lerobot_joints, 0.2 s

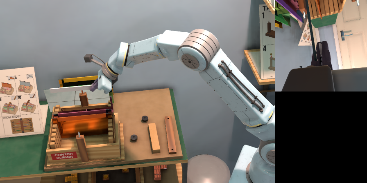R joints -6 38 -17 86 60 43 81, 744 27 303, 62 37 -69, -52 85 -1, 2. Torso joints 588. Base. Camera 40 873 1218, 39 -64 -66, -88 -46 -7
{"j1.pos": -6.2, "j2.pos": 37.9, "j3.pos": -17.0, "j4.pos": 86.1, "j5.pos": 59.5, "j6.pos": 42.6, "j7.pos": 81.4, "grip.pos": 3, "t1.pos": 588.0, "forward.pos": 0.0, "left.pos": 0.0, "turn_left.pos": 0.0}

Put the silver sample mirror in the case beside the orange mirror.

{"j1.pos": -6.1, "j2.pos": 38.7, "j3.pos": -13.5, "j4.pos": 90.6, "j5.pos": 67.2, "j6.pos": 37.2, "j7.pos": 75.5, "grip.pos": 0, "t1.pos": 588.0, "forward.pos": 0.0, "left.pos": 0.0, "turn_left.pos": 0.0}
